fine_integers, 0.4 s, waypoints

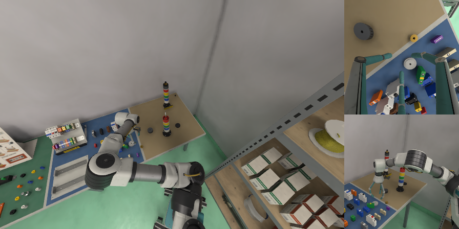R 545 -391 58, -1 -1 -100, 45 89 -1, 66, tips 0 -39 199, 34 20 199, -34 20 199. Base. Head -74 53. Camera 131 -76 948, 17 -58 -80, -96 -28 0
54548,-39118,5819,-7214,-30540,114,6555,0,-3898,19935,3383,1959,19909,-3419,1966,19916,0,0,0,-12876,9233

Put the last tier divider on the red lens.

56836,-35694,4132,-6535,-30752,48,6527,0,-3864,19887,3414,1976,19914,-3356,1919,19983,7,-10,0,-12867,9234
